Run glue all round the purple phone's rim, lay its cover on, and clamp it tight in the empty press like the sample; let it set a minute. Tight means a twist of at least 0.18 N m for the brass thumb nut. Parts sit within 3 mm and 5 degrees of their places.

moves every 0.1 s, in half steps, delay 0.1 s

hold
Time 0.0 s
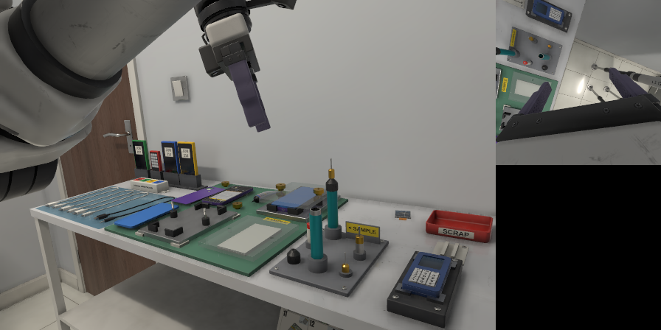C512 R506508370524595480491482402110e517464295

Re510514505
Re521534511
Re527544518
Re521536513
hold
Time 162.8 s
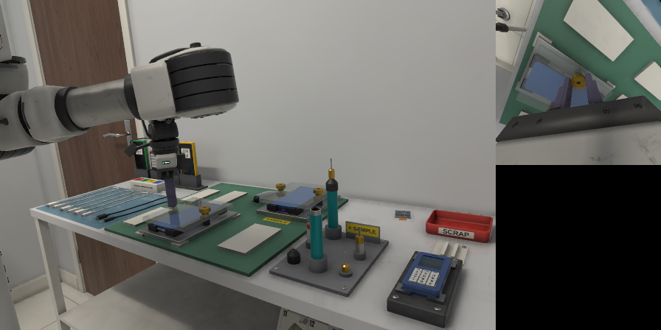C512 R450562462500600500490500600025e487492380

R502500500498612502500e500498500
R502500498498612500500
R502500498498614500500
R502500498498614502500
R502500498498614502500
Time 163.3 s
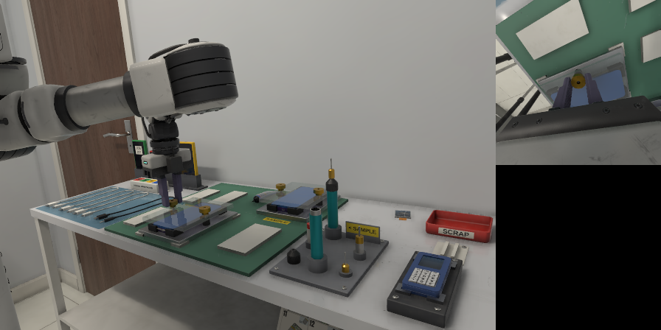C512 R450562462500600501580500560025e487490380

R502500498498614502500
R502500498498612502500e500498500
R500500498498612502500
R500500498498614502500
R500500498498614502500
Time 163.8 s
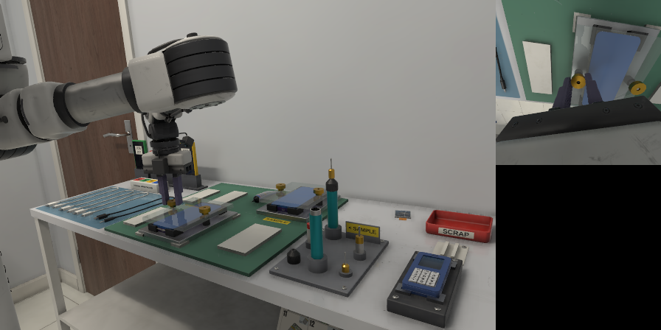C512 R450562462500600500593500462025e486489380

R500500498500612502500
R500500498500612502500
R500500498500612502500
R500500500498612502500
R500500500498612502500
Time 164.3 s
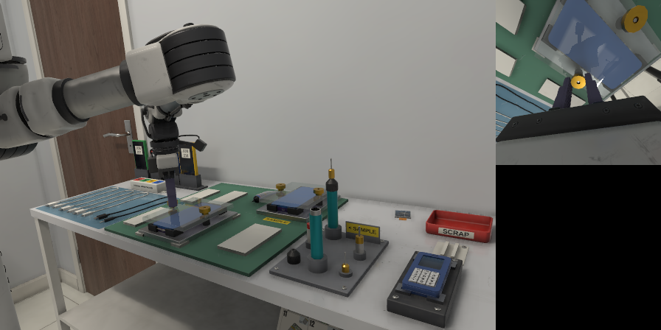C512 R450562462500600500514500401025e486485380

R500500500500612502500e498494500
R500500500500604502500
R500500500500566502500
hold
hold
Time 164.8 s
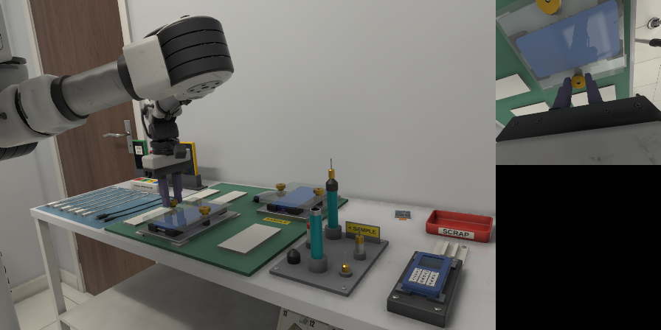C512 R450562462500600501432501427025e485483381

hold
R500500500498500500510
R500500500498500500508
hold
hold
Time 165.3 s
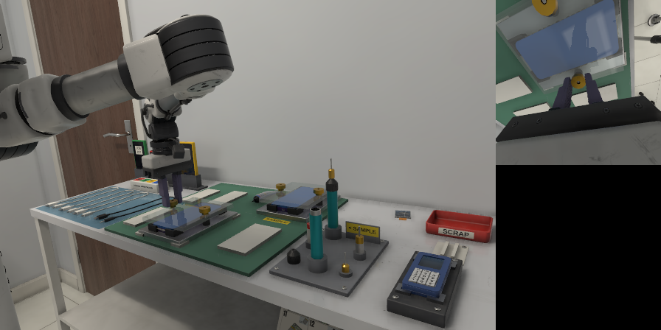C512 R450562462500600500431500428032e485482381

hold
hold
R500500500500476500500
R500500500502432500500
R500500500502400500500
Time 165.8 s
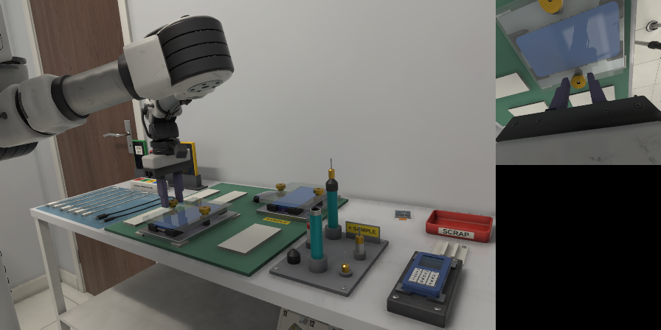C512 R450562462500600500441500419033e485482381

R500500500500390498500
R500500500500388498500
R500500500500388500500e504518494
R500500500500390500500
R500500500502390498500
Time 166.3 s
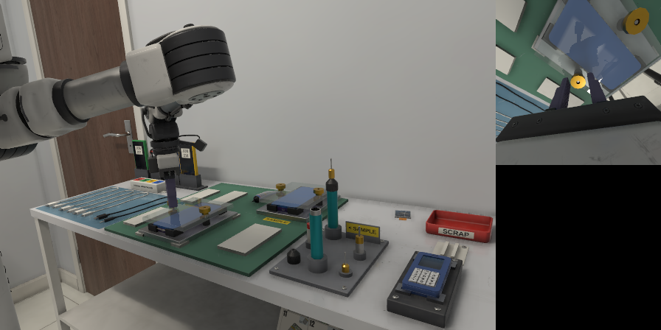C512 R450562462500600500537500407033e486486380

R500500500502388498500
R500500500502388498500
R500500500500388498500
R500500500500388498500e502514498
R500500500500388500500
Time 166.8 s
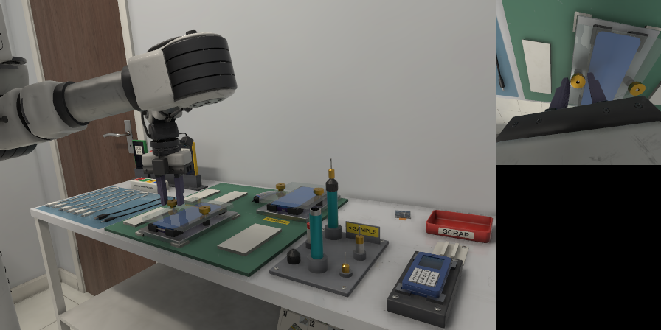C512 R450562462500600500599500484033e486488380

R500500500500390500500
R500500500500390500500
R500500500502388498500
R500500500502388498500
R500500500500388498500
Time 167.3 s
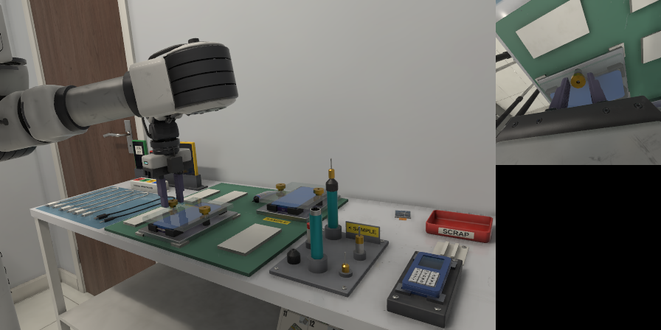C512 R450562462500600501565500576033e487491380

R500500500500388500500
R500500500500390500500
R500500500500390498500e502512500
R500500500502388498500
R500500500502388500500
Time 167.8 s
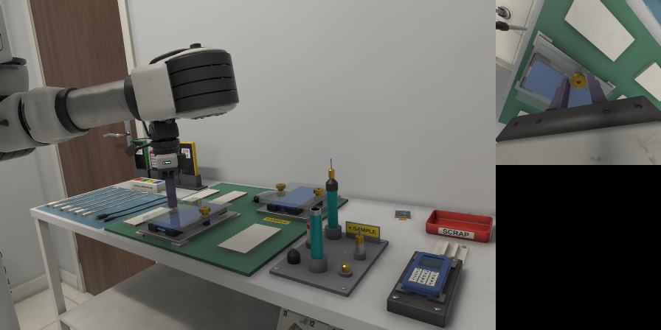C512 R450562462500600500469500595033e487492380

R500500500500388498500
R500500500500388498500
R500500500500388498500
R500500500500390498500
R500500500500390498500
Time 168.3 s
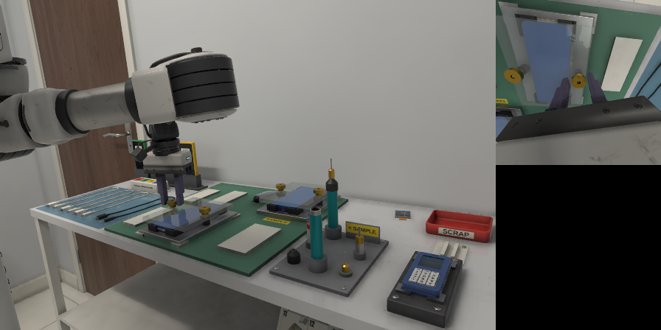C512 R450562462500600500402500522033e487494379

R500500500500412500500e500510502
R500500500500456500500
hold
hold
R500500500500500500467
hold
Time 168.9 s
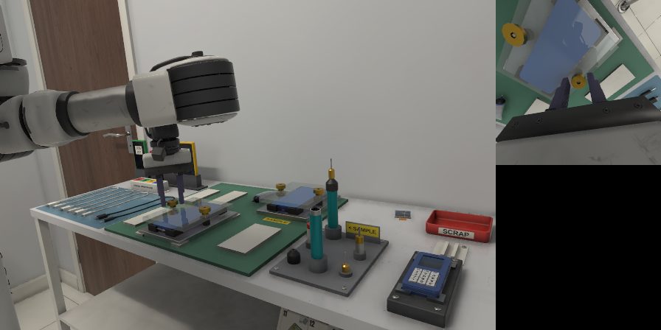C512 R450562462500600500404500472033e487495379

hold
hold
hold
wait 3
R502500500500546500500
R502500500500592502500
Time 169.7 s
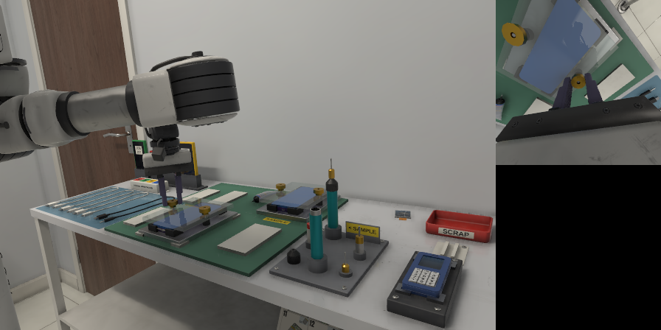C512 R450562462500600500403500475025e487495379

R502500500500612502500
R502500500500612502500
R502500500500612502500e500502500
R502500500500612502500
R502500500500614502500
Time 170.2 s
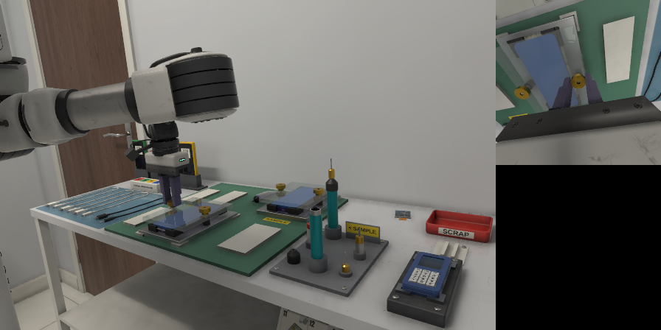C512 R450562462500600500427500568025e487494379

R502500500500614502500
R502500500500612502500
R502500500498612502500
R502500500498614502500
R502500500498614500500
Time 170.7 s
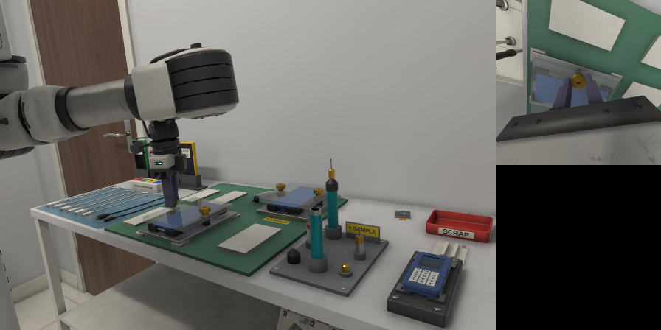C512 R450562462500600500521500598025e487492380

R502500498498612500500
R502502498500612502500
R502500498500614502500
R502500498498614502500
R502500498498612502500e498496504
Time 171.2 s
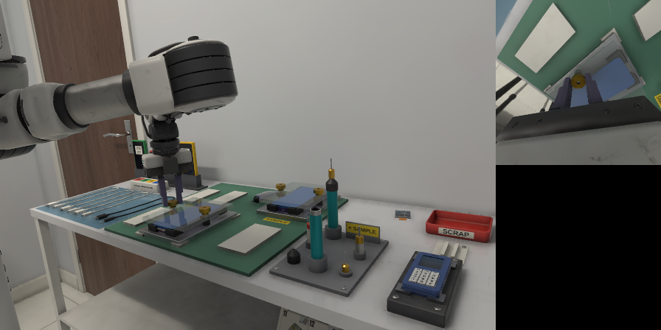C512 R450562462500600501591500542025e487490380

R502500498498612502500
R500500498498612502500
R500502498498614502500
R500500498498614502500
R500500498498612502500
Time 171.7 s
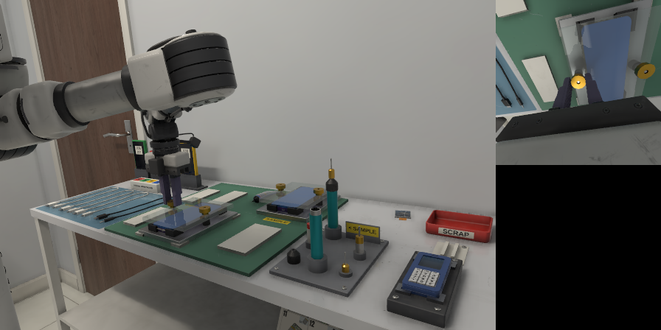C512 R450562462500600500582500443025e486488380

R500500498500612502500e498496500
R500500498500612502500
R500502500500610502500
R500502500500610502500
R500502500500612502500
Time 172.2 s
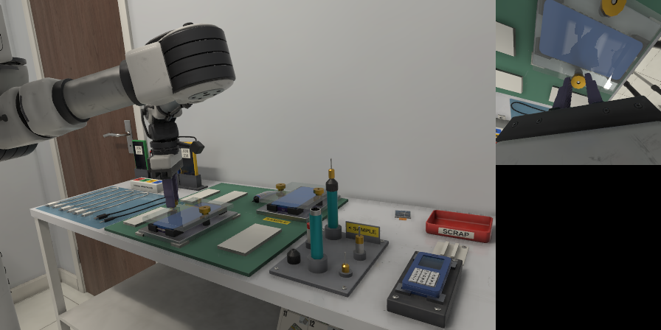C512 R450562462500600500484500401025e486485381

R500500500500604502500
R500500500500566502500
R500500500500526502500
hold
hold
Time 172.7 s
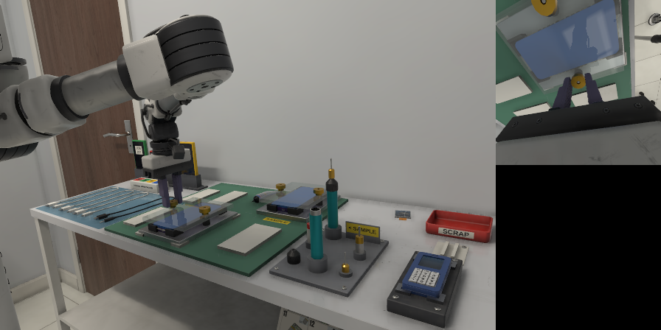C512 R450562462500600501430501428025e485482381

R500500500498500500510
R500500500498500500508
hold
hold
R500500500500492502500
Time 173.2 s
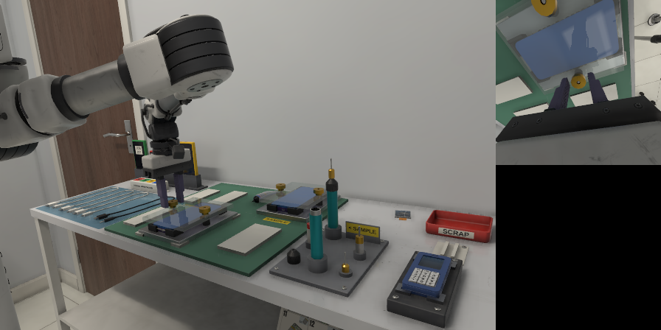C512 R450562462500600500430500428035e485482381

R500500500500456500500
R500500500502420500500e502516496
R500500500502402500500
R500502500500398498500
R500500500500396498500
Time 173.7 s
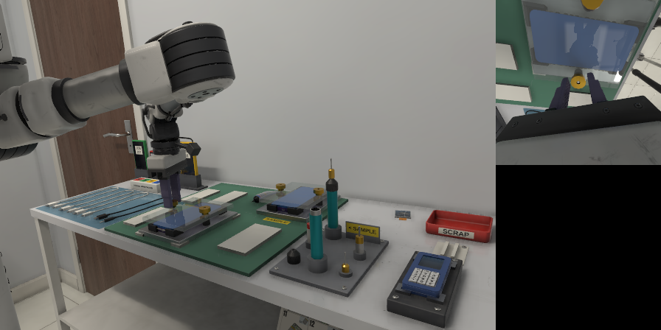C512 R450562462499600500472500404033e486485380

R500500500500396498500
R500500500502396498500
R500500500502396500500e502518494
R500500500500398500500
R500500500500398498500
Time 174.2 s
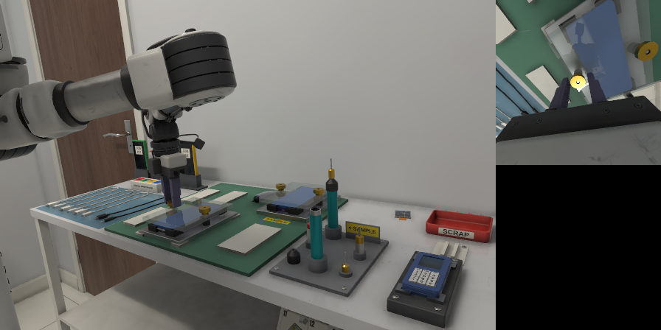C512 R450562462500600500570500428033e486487380

R500500500502396498500
R500500500502396500500
R500500500500398500500
R500500500500398498500
R500500500500396498500e502512500
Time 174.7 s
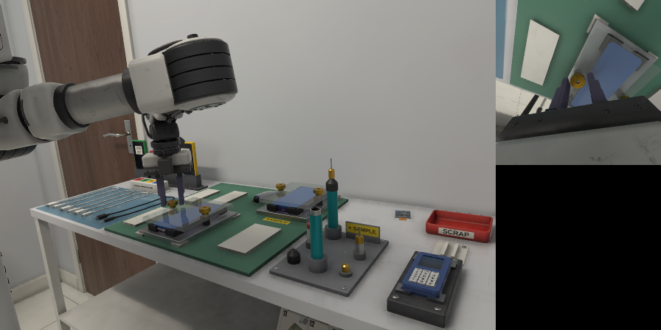C512 R450562462500600500599500515033e486489380

R500500500500396500500
R500500500500398500500
R500500500502398498500
R500500500502396498500
R500500500500396500500
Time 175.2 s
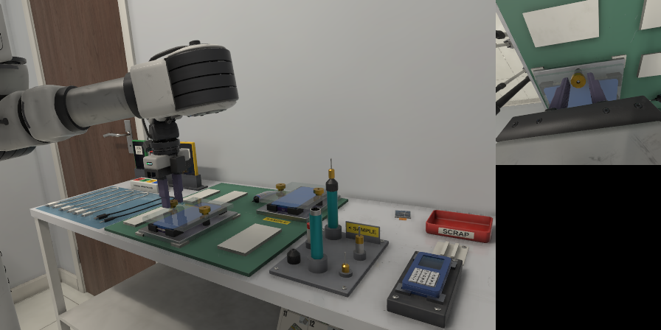C512 R450562462500600500545500589033e487491380

R500500500500398500500
R500500502500404498500
R500500500500440498500
R500500500500478500500
hold
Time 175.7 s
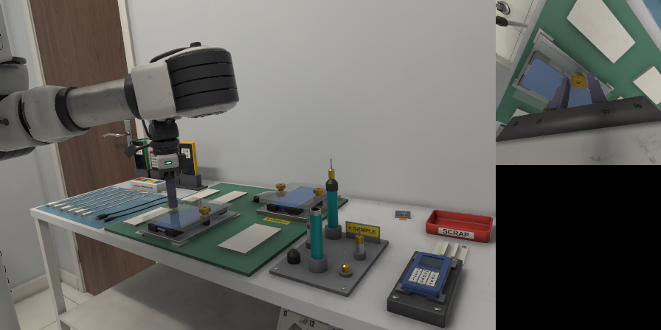C512 R450562462500600500474500597033e487492380

R500500500500500500467
hold
hold
hold
hold
hold
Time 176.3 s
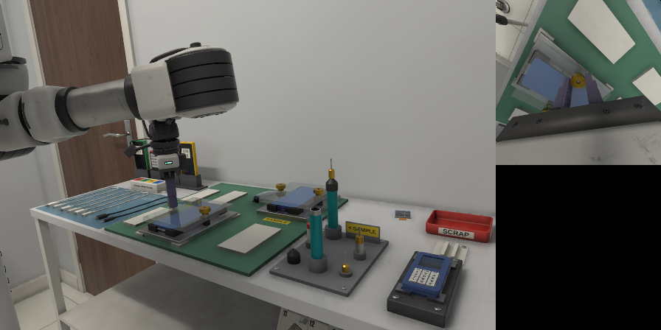C512 R450562462500600500472500596026e487492380

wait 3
R500500500500546500500e500504500
R500500500500592502500
R500500500500610502500
R500500500500610502500
R500500500500610502500
